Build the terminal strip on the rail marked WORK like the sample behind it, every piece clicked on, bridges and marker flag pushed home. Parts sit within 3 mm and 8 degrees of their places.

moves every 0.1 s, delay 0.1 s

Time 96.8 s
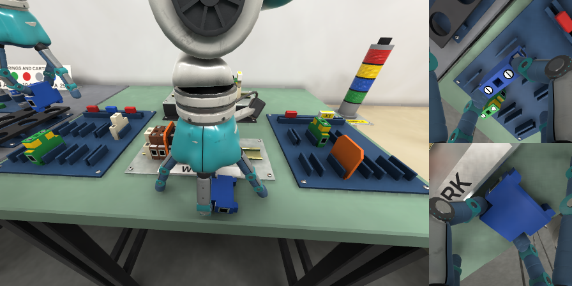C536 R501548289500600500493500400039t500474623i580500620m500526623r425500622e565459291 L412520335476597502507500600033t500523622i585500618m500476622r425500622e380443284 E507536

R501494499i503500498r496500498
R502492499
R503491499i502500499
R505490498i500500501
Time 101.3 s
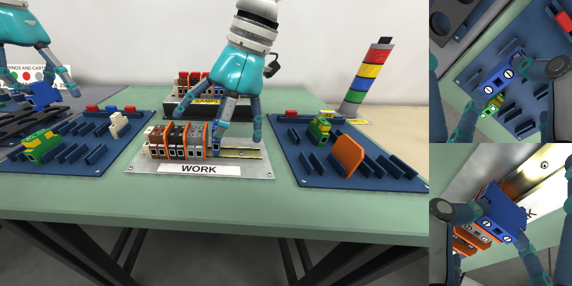C536 R505535314472596504492501400033t500477622i576500622m500524622r424500622e585458290 L413520335476597502507500600033t500523622i585500618m500476622r425500622e380443284 E507536

R491504500498499503500
R493505500
R497503499
R500502499
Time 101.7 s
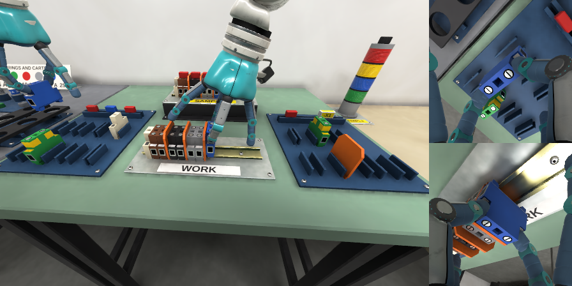C536 R502537314469595501493499400033t500477622i576500622m500524622r424500622e584460290 L413520335476597502507500600033t500523622i585500618m500476622r425500622e380443284 E507536

R500504499
R500506499
R500508499
R501510499e495502501
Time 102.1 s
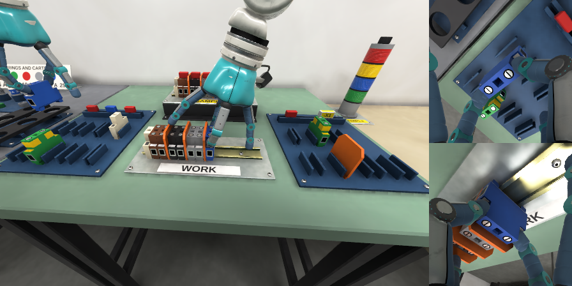C536 R502539314469595502493499400033t500477622i576500622m500524622r424500622e584462291 L413520335476597502507500600033t500523622i585500618m500476622r425500622e380443284 E507536

R501513499e495504501
R500513499t500531480i501500499m500457466r501500500e496508501
R501511499t500531479m500456465
R501506499t500532478m500455464
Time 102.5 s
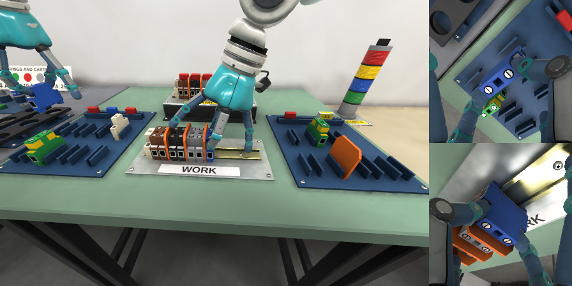C536 R502540314468595502493500400033t500478621i576500622m500524621r424500622e583462291 L412521335476597502507500600033t500523622i585500618m500476622r425500622e380444285 E507536

R501500499i499500500
R500497499
R500496499
R500495499m500455462
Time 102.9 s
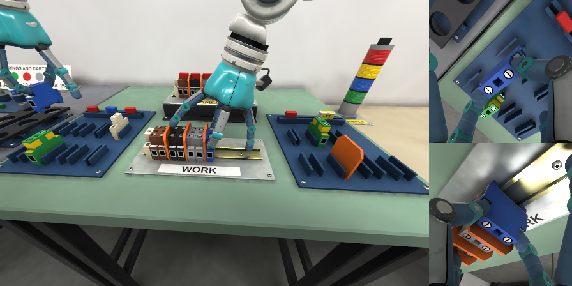C536 R502540314469595502493499400033t500478621i575500622m500524622r425500622e583461291 L413521335476597502507500600033t500523622i585500618m500476622r425500622e380443284 E507536

hold
R500496499
hold
Rt500526485m500462474 L501498498
R500497499t500510496m500485494 L506498497
R500498499t500499500m500501500 L514498496
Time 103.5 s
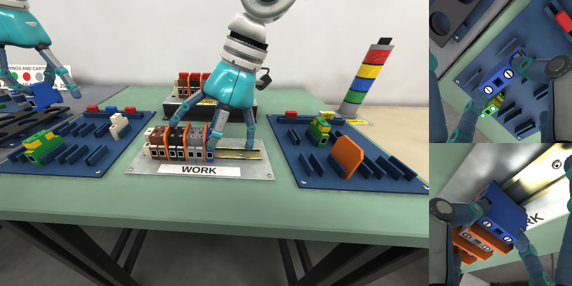C536 R502540314469595502493499400033t500478621i575500622m500524622r425500622e583461291 L413521335476597502507500600033t500523622i585500618m500476622r425500622e380443284 E507536

R500499499t500498500m500502500 L527497494
R500498499t500497500m500502500 L537497492
R500493499t500497500m500503500 L544497490
R503486498 L548496488e528495520
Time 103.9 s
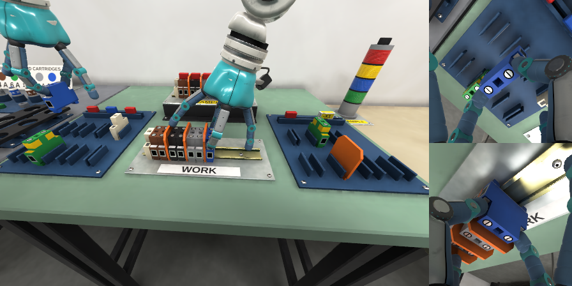C536 R502539314469595502493499400040t500474622i575500622m500527623r425500622e583461291 L426520332476597502507500600033t500523622i585500618m500476622r425500622e384443288 E507536

R513480496 L549496488
R525476494t500498500i510500495m500502500r490500495 L549496488499500500500t500474485m500542467
R536479492t500497501i512500494m500502500r488500494 L549497489
R543484491t500494501i515500492m500505500r486500491 L549497489
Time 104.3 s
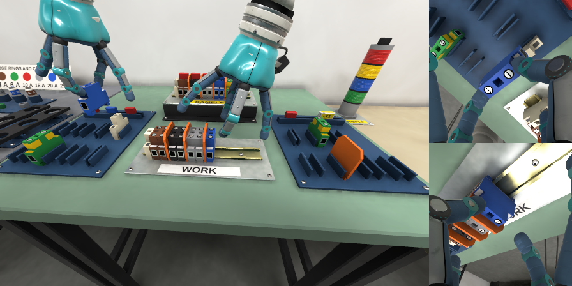C536 R509531312469595502493500400044t500472622i579500620m500530623r421500620e589456289 L447519328476597501507501600033t500523622i585500618m500477622r425500622e397442297 E507536

R547489490t500488501i512500492m500510500r489500492 L548497488
R547493489i509500493r490500493 L548497488
R547495489i506500495m500507500r494500495 L548498489m500541469e543500512
R547497490i504500496r496500497 L549498489m500540469e543499509
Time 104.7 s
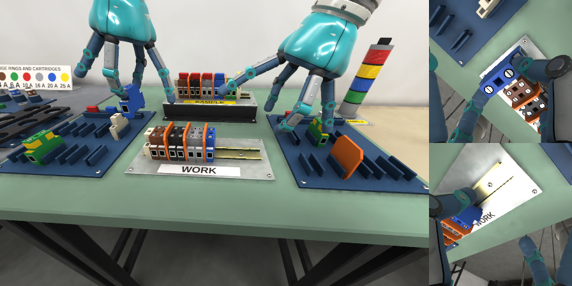C536 R530527308469595502492499400064t500461623i593500611m500538623r407500611e608452281 L468519323476597501507501600033t500523622i585500618m500477622r425500622e413442304 E507536

R547499490r498500498 L549498489
R546501489501500499500 L548499488t500474485
R542504490e528498473 L547500488
R536507492500500500500e522501477 L548501488499500499500
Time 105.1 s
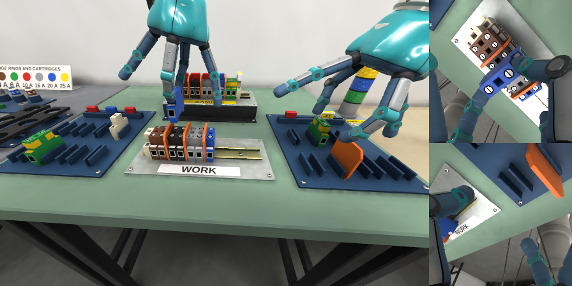C536 R550527304469595503492501400067t500460623i596500609m500540623r404500609e624451269 L489519318475597501507501600033t500523622i585500618m500477622r425500622e432443307 E507536

R524508495e514503485 L547506489
R513507497 L542512490
R505504498 L524523493
L505530497
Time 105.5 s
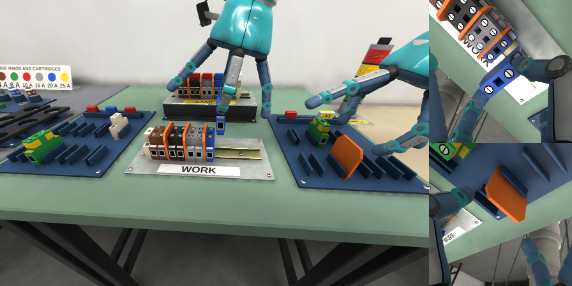C536 R559531302469595502492500400067t500460623i596500608m500540623r404500608e631452262 L508523314476597500507502600033t500523622i585500618m500477622r425500622e451447306 E507536

L497526500
L497516500
L499507499
hold
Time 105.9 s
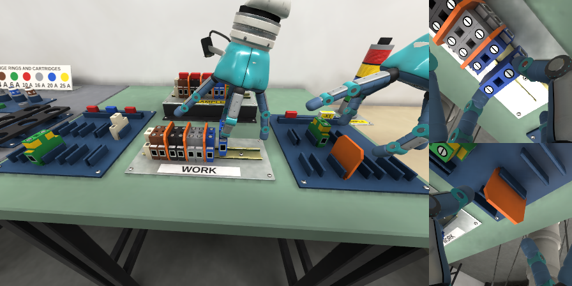C536 R559531302469595502492500400067t500460623i596500608m500540623r404500608e631452261 L508533314476597500507502600033t500523622i585500618m500477622r425500622e454454307 E507536

hold
hold
R499504499 L497500499501500501500
R499510499 L494502499
R499512499 L495505500501500501500
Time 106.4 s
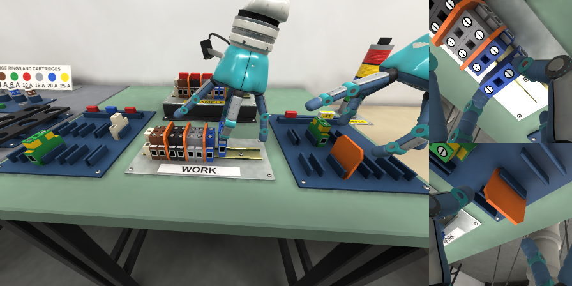C536 R559532302469595502492500400067t500460623i596500608m500540623r404500608e631452262 L507534314476597501507501600033t500523622i585500618m500477622r425500622e454454307 E507536

R499511500 L498507500
R500509500 L500508499
R500506499t500504500m500496500 L500508499
R500502499t500505500m500490500 L500509499
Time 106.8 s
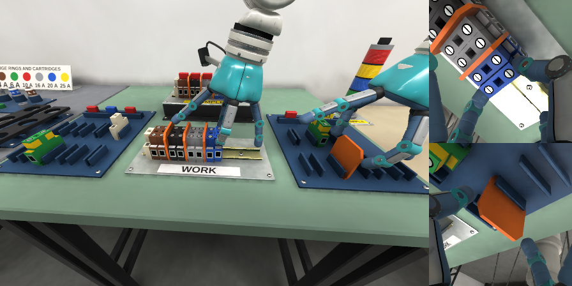C536 R559537303469595502493500400067t500460623i596500608m500540623r404500608e630455263 L506537314475597501507501600033t500523622i585500618m500477622r425500622e454456307 E507536

Rt500505500m500495500 L499513499t500472484m500541469
Rt500505500m500495500 L499512499t500468479m500541468
Rt500505500m500496500 L500510499t500467477m500543465
Rt500507499m500490498 L500505499m500544464
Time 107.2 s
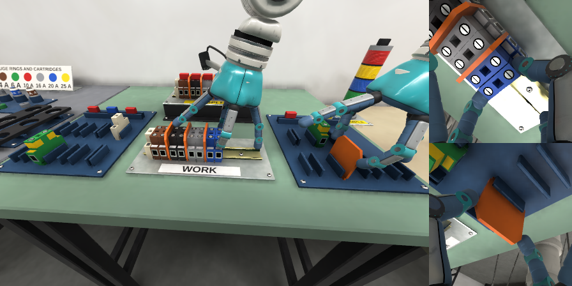C536 R559538303469595503492500400056t500465623i596500608m500534623r404500608e631456264 L506538315475597502507500600033t500523622i585500618m500477621r425500622e454457308 E507536

Rt500521492i499500502m500469487r502500502 L500499499
R500497500t500532483i497500503m500455471r504500503 L500497499
R500496499t500531484i495500504m500457473r505500504 L500495499
R500495499t500530486i495500504m500459477r505500504 Lm500545462
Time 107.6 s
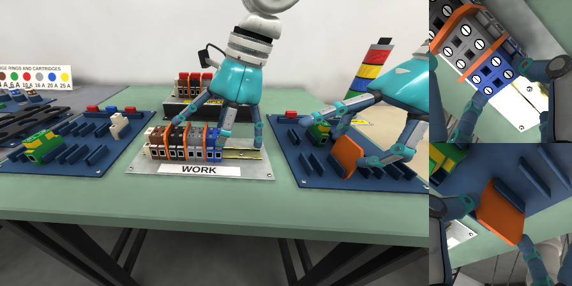C536 R559537302469595502492500400052t500467623i595500609m500532623r405500610e630456263 L506537314475597501507500600033t500523622i585500618m500477622r425500622e454456307 E507536

R500494499t500528488i495500504m500461479r505500504
Rt500526488i495500504m500462480r505500504
Rt500526489i494500504m500463481r506500504
Rt500525489i494500504r506500504
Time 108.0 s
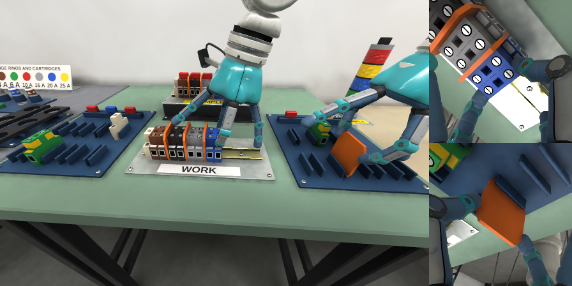C536 R559536302469595502492500400051t500468623i590500614m500532623r411500614e631455263 L506537314475597501507501600033t500523622i585500618m500476622r425500622e454456307 E507536

Ri494500504m500464482r506500503
Ri494500503r506500503 Lt500474485m500538474
Ri494500503r506500503 L500497499t500491496m500515494
Ri495500503 L500498499t500501500m500499500
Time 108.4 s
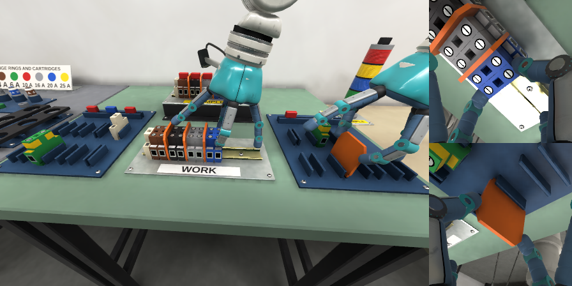C536 R559536302469595502492500400051t500468623i581500619m500533623r419500619e631455263 L506537314475597501507501600033t500523622i585500618m500476622r425500622e454456307 E507536

Ri495500503r503500502 Lt500502500m500498500
R500497499t500524490i496500502r503500502 L500498499t500503500m500497500
R500492499 L500492499t500503500m500497500
R500485499 L498485499
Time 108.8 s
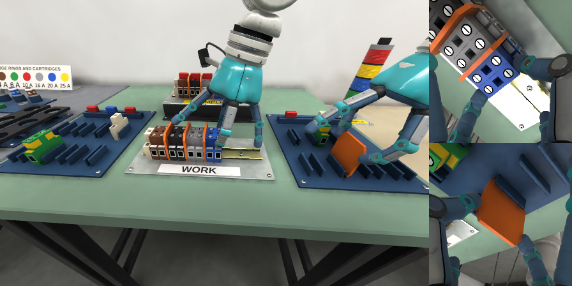C536 R559536302469595502492500400051t500468623i577500622m500533623r422500621e631455263 L506537314475597501507501600039t500526622i585500618m500473623r425500622e454456307 E507536

R500473499 L487478498t500502500i504500497m500497500r493500496
R496465499 L474475498t500503500i507500494m500497500r488500494
R480474502 L462479498t500503501i508500494r486500491
R464490507e476494525 L454486498500500501500i507500494r489500493
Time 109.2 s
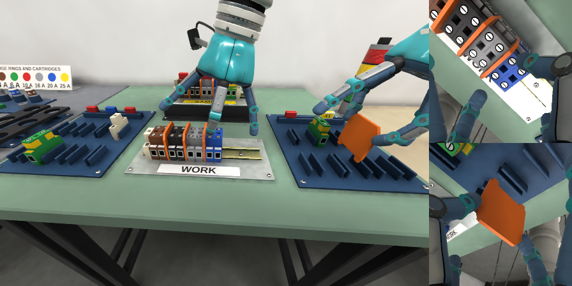C536 R559526303469595503492500400051t500468623i575500622m500532623r424500622e631450261 L500529314475597502507500600045t500529622i587500616m500470623r420500620e447450308 E507536

R455500510 L450492499500500502500i506500495r494500495
R454505510 L450495498t500501500m500499500r495500496
R454507509 L450496497500500502500r495500496
R454508509 L450498497e458491491
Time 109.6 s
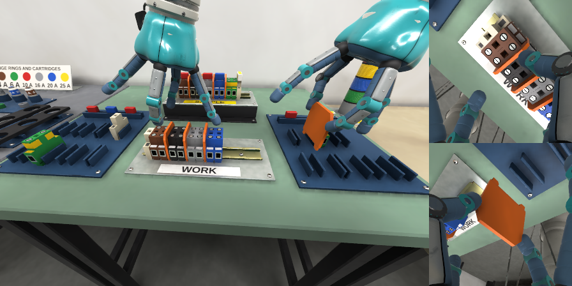C536 R541525306469595502493500400051t500468623i575500622m500532623r424500622e619450273 L480525313474596502508500600049t500531623i593500612m500469623r411500615e428444307 E507536

R454509509501500500500 L450500498500500502500
R455510509 L450500498r497500497
R460511508 L450501498r497500497
R465510507 L449502498500500502500
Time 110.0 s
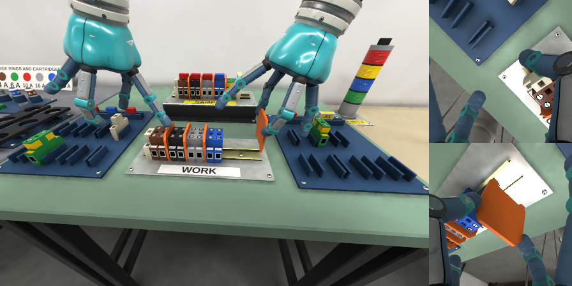C536 R521530311470595503493500400051t500468623i575500622m500532623r424500622e602454284 L458525313472596502508500600050t500532623i593500612m500468623r409500613e409442302 E507536

R476509505 L450504497i503500497r496500497
R487506502 L452504497
R495503500 L455505498500500501500e468500477
L462506498r497500497
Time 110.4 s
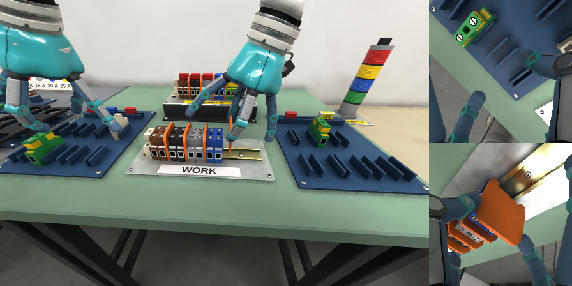C536 R510534313470595503493501400051t500468623i575500622m500532623r424500622e591458289 L436527312470595502507500600050t500532623i593500612m500468623r408500612e391442293 E507536

L473505499r497500497
L484504499
R500499500500500499500 L493502499r498500498
L498500499
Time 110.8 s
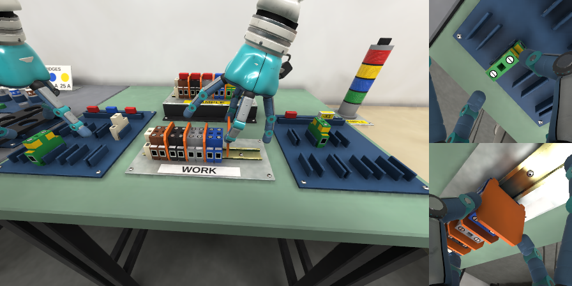C536 R510534313469595503493501400051t500468623i575500622m500532623r424500622e591458289 L424530312470595502507500600050t500532623i592500612m500468623r407500611e382443286 E507536

R500498499
Lr498500498
R500499499 L500500499
R497501499500500501500 L500504499r498500498
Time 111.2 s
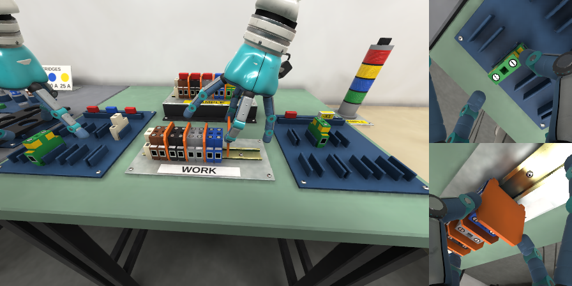C536 R510534313470595503493501400051t500468623i575500622m500532623r424500622e591458289 L423530312470595502507500600050t500532623i592500612m500468623r408500612e382443286 E507536

R494503499 L500509499r498500498
R495505499499500501500 L500512499r498500498
R498507499 L500512499t500496500m500503500r495500495
R500508499 L500509499t500492500m500508500
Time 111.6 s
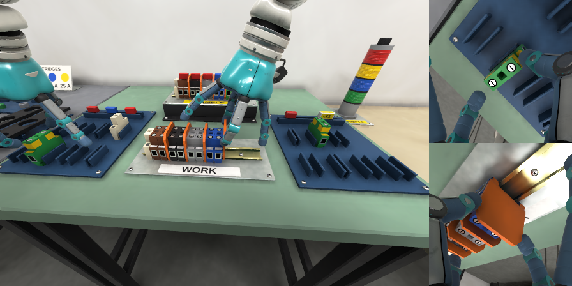C536 R508537313469595502493500400051t500468623i575500622m500532623r424500622e590459289 L423535312469595502507501600050t500532623i592500612m500468623r410500614e383445287 E507536

R500509499 L500505499t500491497i503500498m500514496r495500496
R500509499 L500502500t500498500i504500497m500502500r495500496
R501512499 L500500500t500498500m500503500
R501512499 Lt500483493i500500499m500522490r499500499
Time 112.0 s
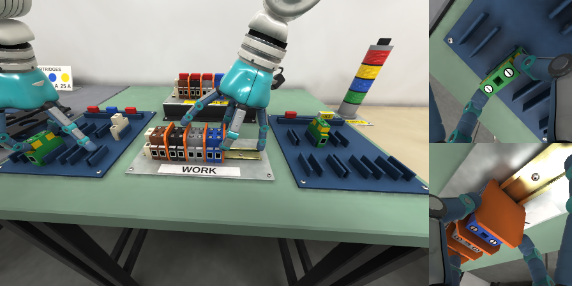C536 R508539313468595503493500400051t500468622i575500622m500532622r424500622e589462290 L423537312470595502507500600038t500526622i595500610m500475622r406500610e383447289 E507536

R501509499t500526489m500463482r501500500 L500499500t500470483i497500502m500539474r503500502
R501502499e497497501 L500495500t500466476i495500504m500544463r506500505
R501496499t500527488m500461480 L500489500i495500504e500493497
R501494499 L500481500i496500503m500544463r505500504
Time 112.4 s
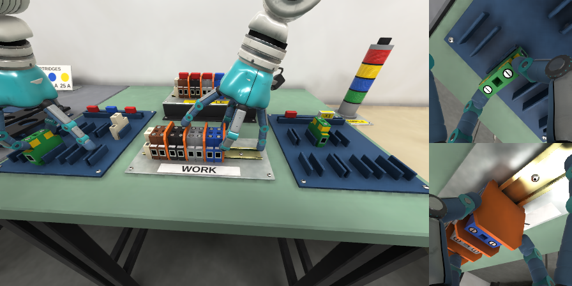C536 R508539313469595502493500400051t500468622i575500622m500532622r425500622e589461290 L423536312470595502507500600033t500522622i589500615m500476622r408500612e383446288 E507536

R501493499 L500474500t500468478r505500504
Rm500462480 L500472499i498500501m500545462r505500503
L500473498
Rt500526489m500463481 L500478498r503500502
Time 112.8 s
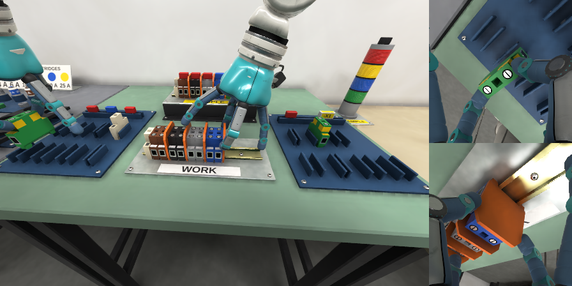C536 R508538313469595502493499400051t500468623i575500622m500532623r425500622e589460289 L423526312470595502508500600033t500522621i584500618m500476622r414500617e382441285 E507536

L501484499i501500499r505500503
L500491499
Rt500525489m500464482 L500496499
hold
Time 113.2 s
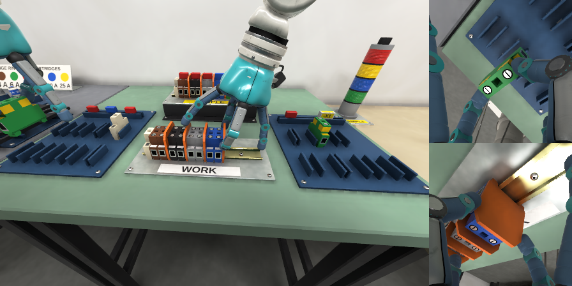C536 R508538313469595502493499400051t500467623i575500622m500532623r425500622e589460289 L423521312470595502508500600033t500522621i581500620m500476622r419500620e380439282 E507536

Rm500465483
Rt500519493m500472489 L501498498
R500496499t500507498m500490497 L506496498
R500497499t500499500m500501500 L514493499
Rt500498500m500502500 L528491500r502500501
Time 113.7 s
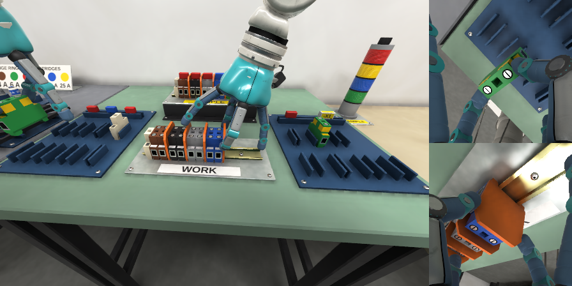C536 R508538313469595502493499400053t500467623i575500622m500533623r425500622e589460289 L425520312470595502507501600033t500522621i580500620m500476622r420500620e381439283 E507536

R501496499t500497500m500503500 L540490500e530492523
R501491500t500497500m500504500 L548490500e540493527
R504486500t500494500i510500495m500506500r490500495 L551491500e544494526
R518484503t500496500i514500492r486500492 L552493500500499500500
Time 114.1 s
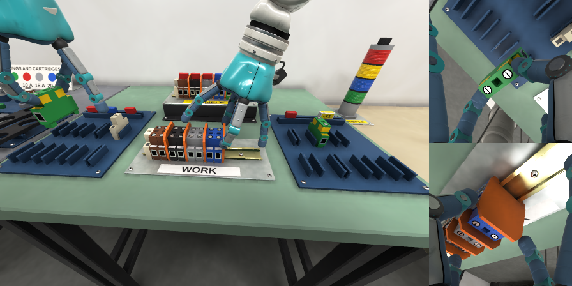C536 R508536313469595502493500400060t500463623i575500622m500537623r425500622e589459289 L443516312469595502508500600033t500522621i580500620m500476622r421500621e393436292 E507536

R534485506i516500490m500503500r488500493 L553494500
R545487508500499501500r487500491 L554494500
R549490509t500504500i509500493m500496500r490500492 L553494500
R550492510500500501500t500505500i506500495m500495500r492500494 L552496500
